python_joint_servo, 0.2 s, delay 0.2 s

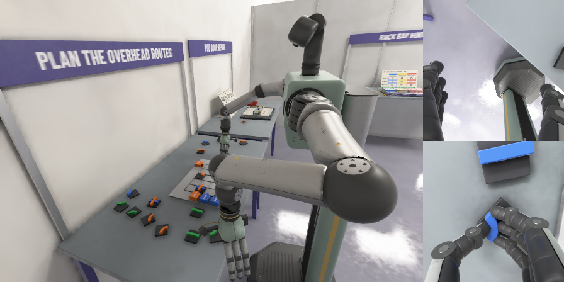R joints 71 60 -98 87 -63 -6 35, 493 -404 847, 1 5 -100, 16 99 5, 8, tips 0 -13 144, 23 6 146, 0 13 146, -23 6 146. L joints 97 99 -113 130 -81 -13 -121, 276 462 963, -3 5 -100, 48 -88 -5, 126, tips 0 76 145, 23 -74 147, 0 -74 147, -23 -74 147. Torso joints 836. Base. Camera 182 893 1550, 28 -87 -41, -96 -28 -6
right.servo_j([1.235, 1.050, -1.708, 1.512, -1.104, -0.102, 0.602])
right.gripper.move(0.008)
right.move_thumb(0.000, -0.013, 0.144)
right.move_index(0.023, 0.006, 0.146)
right.move_middle(0.000, 0.013, 0.146)
right.move_ring(-0.023, 0.006, 0.146)
left.servo_j([1.691, 1.729, -1.976, 2.273, -1.412, -0.223, -2.105])
left.gripper.move(0.126)
left.move_thumb(0.000, 0.076, 0.145)
left.move_index(0.023, -0.074, 0.147)
left.move_middle(0.000, -0.074, 0.147)
left.move_ring(-0.023, -0.074, 0.147)
torso.move(0.836)
base.move(0.000, 0.000, 0.000)

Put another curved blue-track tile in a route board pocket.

right.servo_j([1.238, 1.052, -1.706, 1.517, -1.108, -0.100, 0.604])
right.gripper.move(0.000)
right.move_thumb(0.000, 0.007, 0.134)
right.move_index(0.023, -0.004, 0.141)
right.move_middle(0.000, 0.001, 0.141)
right.move_ring(-0.023, -0.007, 0.142)
